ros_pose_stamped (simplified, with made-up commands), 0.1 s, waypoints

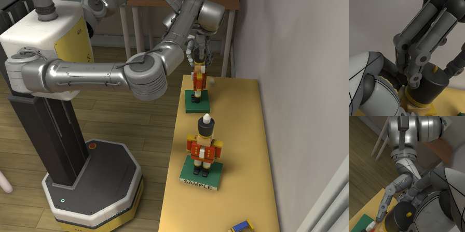R 571 173 275, 0 -1 -100, -25 97 -1, 43, tips 14 20 134, 26 79 135, 7 79 135, -11 46 64. L 571 182 212, 20 -81 -55, -97 -24 0, 37, tips 14 -24 134, 26 -77 135, 8 -77 135, -11 -46 60. Base. Camera 689 -835 899, -16 70 -70, 98 21 -1
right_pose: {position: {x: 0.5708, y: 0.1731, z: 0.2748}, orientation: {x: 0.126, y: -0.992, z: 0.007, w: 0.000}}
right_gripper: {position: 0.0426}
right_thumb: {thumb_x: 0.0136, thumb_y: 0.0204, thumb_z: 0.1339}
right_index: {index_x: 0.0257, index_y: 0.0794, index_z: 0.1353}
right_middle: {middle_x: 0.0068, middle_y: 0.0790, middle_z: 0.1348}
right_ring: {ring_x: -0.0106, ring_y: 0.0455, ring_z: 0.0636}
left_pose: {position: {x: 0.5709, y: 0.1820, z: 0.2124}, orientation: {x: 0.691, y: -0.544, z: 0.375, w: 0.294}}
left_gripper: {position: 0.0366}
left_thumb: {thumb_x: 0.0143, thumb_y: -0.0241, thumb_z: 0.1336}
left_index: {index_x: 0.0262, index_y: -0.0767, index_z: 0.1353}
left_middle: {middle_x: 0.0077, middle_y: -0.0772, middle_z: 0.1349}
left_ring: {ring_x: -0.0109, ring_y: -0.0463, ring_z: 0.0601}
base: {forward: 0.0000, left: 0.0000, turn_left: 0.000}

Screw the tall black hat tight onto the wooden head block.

right_pose: {position: {x: 0.5697, y: 0.1740, z: 0.2755}, orientation: {x: -0.102, y: -0.995, z: 0.002, w: -0.001}}
right_gripper: {position: 0.0280}
right_thumb: {thumb_x: 0.0146, thumb_y: 0.0324, thumb_z: 0.1319}
right_index: {index_x: 0.0245, index_y: 0.0725, index_z: 0.1343}
right_middle: {middle_x: 0.0068, middle_y: 0.0744, middle_z: 0.1338}
right_ring: {ring_x: -0.0106, ring_y: 0.0464, ring_z: 0.0614}
left_pose: {position: {x: 0.5712, y: 0.1826, z: 0.2121}, orientation: {x: 0.691, y: -0.543, z: 0.375, w: 0.294}}
left_gripper: {position: 0.0224}
left_thumb: {thumb_x: 0.0173, thumb_y: -0.0642, thumb_z: 0.1181}
left_index: {index_x: 0.0236, index_y: -0.0566, index_z: 0.1299}
left_middle: {middle_x: 0.0058, middle_y: -0.0579, middle_z: 0.1280}
left_ring: {ring_x: -0.0109, ring_y: -0.0462, ring_z: 0.0604}
